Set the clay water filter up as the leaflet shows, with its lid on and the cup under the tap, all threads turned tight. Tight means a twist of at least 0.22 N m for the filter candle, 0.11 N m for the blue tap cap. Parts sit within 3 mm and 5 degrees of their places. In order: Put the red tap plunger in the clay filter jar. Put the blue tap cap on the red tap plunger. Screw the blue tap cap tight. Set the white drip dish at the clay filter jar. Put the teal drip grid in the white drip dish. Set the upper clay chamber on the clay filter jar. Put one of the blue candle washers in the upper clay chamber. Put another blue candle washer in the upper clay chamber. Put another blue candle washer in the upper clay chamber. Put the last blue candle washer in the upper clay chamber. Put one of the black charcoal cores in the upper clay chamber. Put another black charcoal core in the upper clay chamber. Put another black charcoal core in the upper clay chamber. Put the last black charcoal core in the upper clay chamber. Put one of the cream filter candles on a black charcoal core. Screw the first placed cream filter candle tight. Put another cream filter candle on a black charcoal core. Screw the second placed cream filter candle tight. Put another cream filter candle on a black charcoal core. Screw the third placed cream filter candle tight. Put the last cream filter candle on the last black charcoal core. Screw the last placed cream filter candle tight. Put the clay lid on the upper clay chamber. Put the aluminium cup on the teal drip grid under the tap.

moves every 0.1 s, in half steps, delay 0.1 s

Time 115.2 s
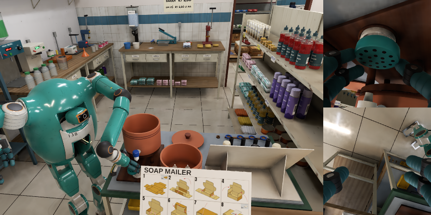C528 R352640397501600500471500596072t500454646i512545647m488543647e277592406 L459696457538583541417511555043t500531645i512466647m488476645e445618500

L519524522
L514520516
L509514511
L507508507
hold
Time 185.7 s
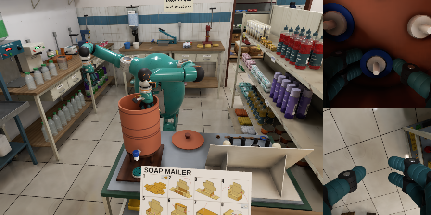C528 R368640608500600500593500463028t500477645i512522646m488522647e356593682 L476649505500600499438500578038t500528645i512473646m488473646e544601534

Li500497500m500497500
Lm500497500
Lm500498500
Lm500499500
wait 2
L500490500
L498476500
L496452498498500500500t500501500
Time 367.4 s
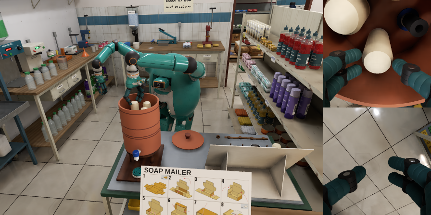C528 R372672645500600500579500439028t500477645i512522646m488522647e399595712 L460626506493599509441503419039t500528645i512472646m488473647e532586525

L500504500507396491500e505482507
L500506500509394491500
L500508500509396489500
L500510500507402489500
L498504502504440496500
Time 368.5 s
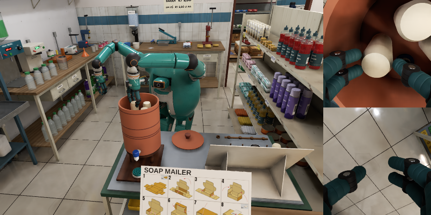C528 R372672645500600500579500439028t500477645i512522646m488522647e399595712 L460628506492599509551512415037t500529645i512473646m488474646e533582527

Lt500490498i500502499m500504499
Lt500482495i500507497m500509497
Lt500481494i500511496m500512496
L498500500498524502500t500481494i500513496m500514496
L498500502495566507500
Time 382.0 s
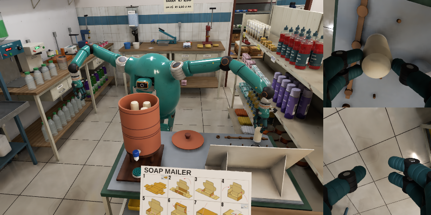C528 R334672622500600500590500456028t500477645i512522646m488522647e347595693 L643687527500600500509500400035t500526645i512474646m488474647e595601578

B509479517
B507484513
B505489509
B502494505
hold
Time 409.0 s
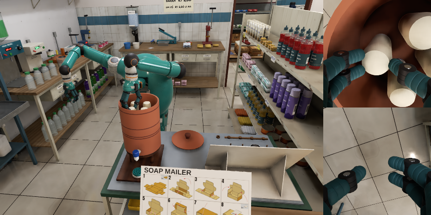C528 R324672613500600500592500462028t500477645i512522646m488522647e332595685 L459627490491599493569511571029t500523645i512476646m488477646e519597536

Lt500498499m500503499
L498504498t500499500i500501500m500501500
L498502498500494500500t500501500i500499500m500499500
L500498498504458504500t500502500i500497500m500497500e500490504
L500496498509420507500t500503500i500496500m500497500
L498496500509404507500i500497500
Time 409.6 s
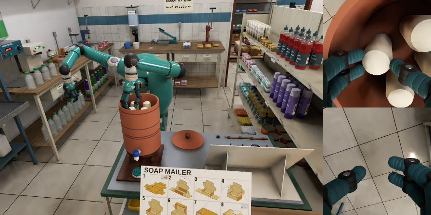C528 R324672613500600500592500462028t500477645i512522646m488522647e332595685 L459627490492599493565511575031t500525645i512476646m488476646e519596536

L498500500509402507500m500498500
L500500500509402507500t500501500
L502500500509400507500t500501500
L502502500509400507500t500501501m500499500
L500500500509400509500t500501501
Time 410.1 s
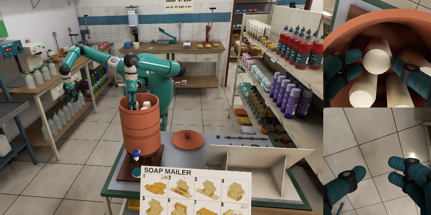C528 R324672613500600500592500462028t500477645i512522646m488522647e332594685 L459627490491599493470504595037t500527645i512473646m488473646e519595537

L500500500511402509500
L500500500511400507500
L500502500509400507500
L500502500509402507500
L500502500511402507500
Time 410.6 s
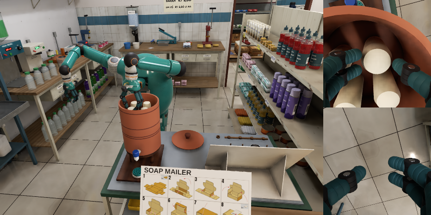C528 R324672613500600500592500462028t500477645i512522646m488522647e332594685 L458627490491599493405493530039t500528646i512473646m488473646e519594537

L498500500511402507500
L500500500509400507500
L500502498509400507500
L500506498509402507500
L500508500511402507500
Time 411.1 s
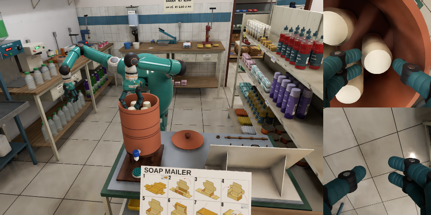C528 R324672613500600500592500462028t500477645i512522646m488522647e332594685 L459627490491599493421488440039t500528646i512473646m488473646e519593537

L500508500511400507500e502492502
L498508500509406507500
L498506500504444504500
L500502500502482502500
hold
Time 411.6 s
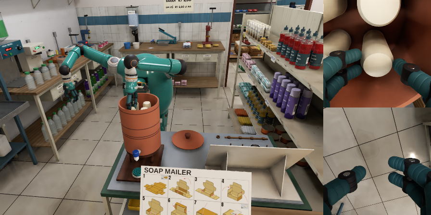C528 R324672613500600500592500462028t500477645i512522646m488522647e332595685 L458629490491599492488491401039t500529646i512473646m488473646e520592538

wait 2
Li500503501m500504500
Li500509501m500505500
Li500504500
Lt500496499i500502499m500502499
Lt500488497i500506497m500506498
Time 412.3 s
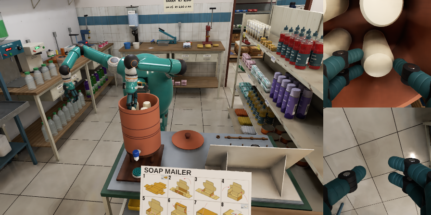C528 R324672613500600500592500462028t500477645i512522646m488522647e332595685 L458629490491599493491492401037t500529646i512475647m488475647e520592538

Lt500481494i500511496m500511496
L500500500500506498500t500481494i500514496m500513496
L500500500496540496500t500481494i500515496m500514496
L500500500491578495500t500482494
L500500500491594493500
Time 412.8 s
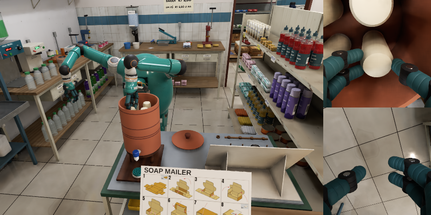C528 R324673613500600500592500462028t500477645i512522646m488522647e332595685 L458629490491599493478491403033t500526645i512475646m488476646e520592538

L500500498491596493500
L500500498489598493500
L500500498489598493500
L500500498489596493500
L500500498489596493500t500487496i500510497m500509498
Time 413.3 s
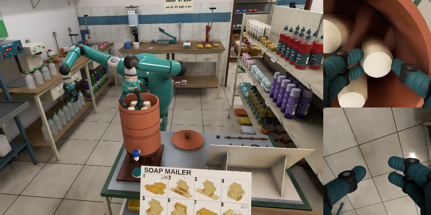C528 R324672613500600500592500462028t500477645i512522646m488522647e332595685 L458629490491599493406490468033t500526645i512475647m488476646e519594537

L500500498489598493500t500486496i500511497m500510498
L498502498489598493500t500484495i500512496m500512497
L500502500491598495500t500482494i500513496m500514497
L500502500491598495500m500514496
L500502498489598493500i500513496
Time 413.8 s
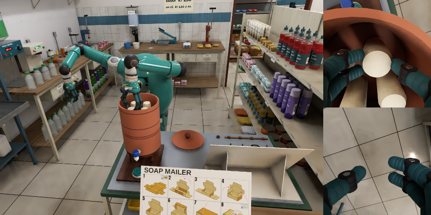C528 R324672613500600500592500462028t500477645i512522646m488522647e332595685 L458629490491599493413496549032t500525645i512476646m488476646e519595537

L500502498489592493500
L500502498493566495500
L500504498496540496500
L500504498496530496500
L500504498498528498500
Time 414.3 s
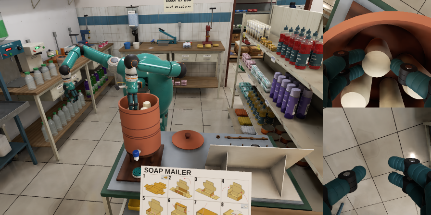C528 R324672613500600500592500462028t500477645i512522646m488522647e332595685 L458628490491599493468504595031t500525645i512477646m488476646e519596536

L500504498498528498500
L500504498496526498500
L500504498496520498500
L502504498498512498500
L502506498500510498500
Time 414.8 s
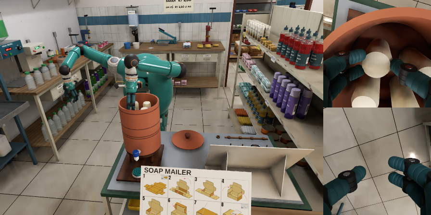C528 R324673613500600500592500462028t500477645i512522646m488522647e332595685 L458628490490599492489507599030t500525645i512478646m488477646e519596536

L500500498500498500500
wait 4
Lt500491497i500505498m500508498
Lt500499500i500501500m500501500
Lt500501500i500499500m500499500
Lt500502500i500497500m500497500
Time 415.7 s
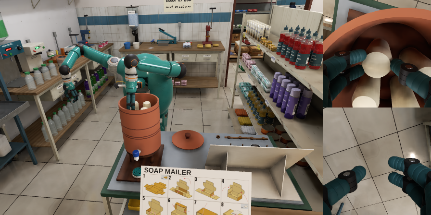C528 R324672613500600500592500462028t500477645i512522646m488522647e332595685 L458628490490599492489507599032t500526645i512478646m488476646e519596536

hold
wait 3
L502492502
L502480502498500500500
L505462505490500503500i500498500
L511450511483500506500t500501500m500499500
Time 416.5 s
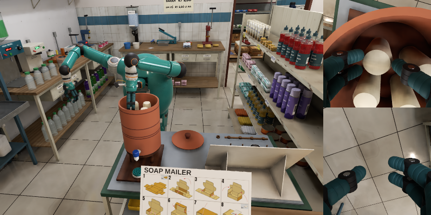C528 R324672613500600500592500462028t500477645i512522646m488522647e332595685 L458626490490599492489507599036t500528645i512476646m488473646e519595537

L531444523479500507500i500497501
L550448532478500505500
L572460544486502502500t500501501
L591474552498504498500
L601486555505506495500
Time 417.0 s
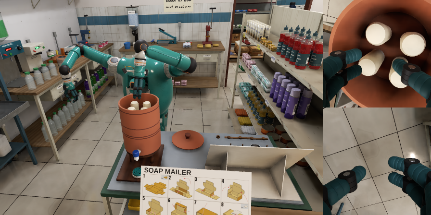C528 R324672613500600500592500462028t500477645i512522646m488522647e332595686 L469612497486596474489524596039t500529645i512473647m488473646e536590542

L605498558507506495500
L603520558509506495500
L595542553509506493500
L582566545509506493500
L571588538511508495500
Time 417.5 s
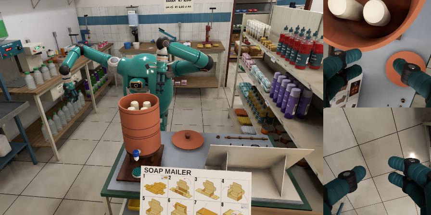C528 R324672613500600500592500462028t500477645i512522646m488522647e332595685 L496615513489597479495520598039t500529646i512473647m488473646e562593554

L560602533511506495500
L554608530509506495500
L550608528507506495500
L550610528507506495500
L548608529509506495500
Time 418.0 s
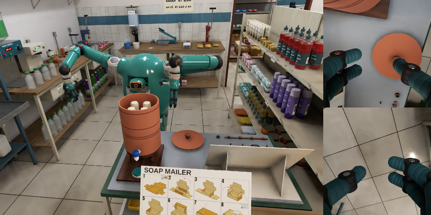C528 R324672613500600500592500462028t500477645i512522646m488522647e332595685 L513643522493599488502512599039t500529646i512473647m488473646e578597570

L550610528509506495500
L550610528507506495500
L550608528507506495500
L545598525508506497500
L539586522506504497500
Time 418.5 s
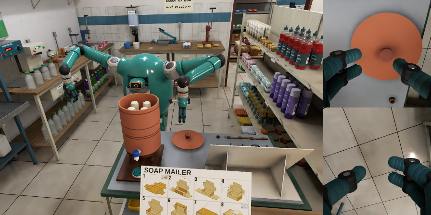C528 R324672613500600500592500462028t500477645i512522646m488522647e332595685 L527673531498600497508504600039t500529646i512473647m488473646e583597580

L530564517504502498500
L519542510502502498500
L509520505
hold
hold
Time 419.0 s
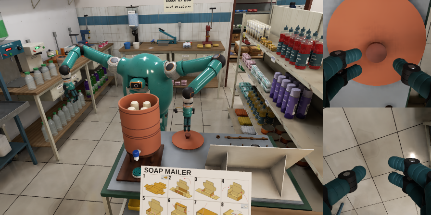C528 R324672613500600500592500462028t500477645i512522646m488522647e332595685 L534689535500600500511500599039t500529646i512473647m488473646e584598580

hold
L502510500t500505500i500494500m500494501
L504522500
L506536499m500495500
L506544497
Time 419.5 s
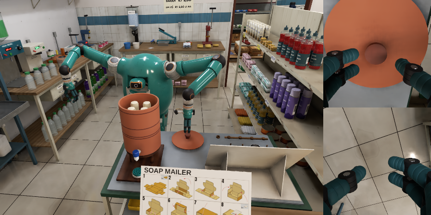C528 R324672613500600500592500462028t500477645i512522646m488522647e332595685 L535692535500600500511500599048t500533646i512468647m488468647e584599579

L506544499
L504540500
L502526500
L500514500
L500506500
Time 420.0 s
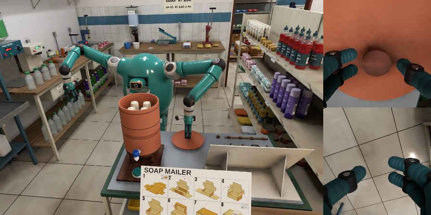C528 R324672613500600500592500462028t500477645i512522646m488522647e332595685 L536702535500600500511500599050t500534646i512467647m488467646e584603576

hold
hold
Lt500495500i500504500m500504500
Lt500488500i500512500m500512500
Lt500487500i500512500
Lt500492500i500512500m500512500
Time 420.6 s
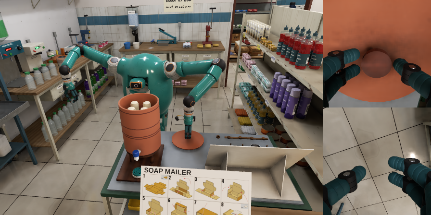C528 R324672613500600500592500462028t500477645i512522646m488522647e332595685 L536703535500600500511500599037t500527646i512473647m488473647e583604576

L500500500t500500499i500505500m500505500
Lt500492497i500505498m500504498
Lt500483494i500510496m500509496
Lt500477491i500514495m500513495
Lt500478492
Li500515495m500514496
Lt500480493
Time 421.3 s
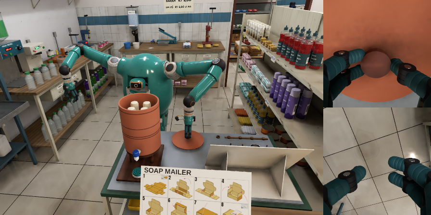C528 R324672613500600500592500462028t500477645i512522646m488522647e332595685 L536703535500600500511500599029t500523645i512477646m488477646e583604576

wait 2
L500488498
L500474496500496500500
L497454492500488500500
L495432489500480500500
L494420483500470500500
L493416477500462500500
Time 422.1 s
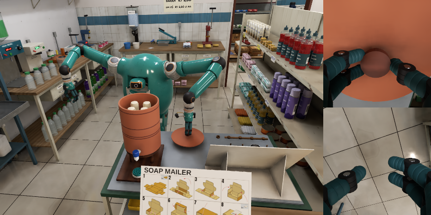C528 R324672613500600500592500462028t500477645i512522646m488522647e332595686 L536694533500600500503500600029t500523645i512477647m488477646e584600578

L493414475502458500500
L491414473502456500500
L493414473500454500500
L493416475500454500500
L493414473500454500500
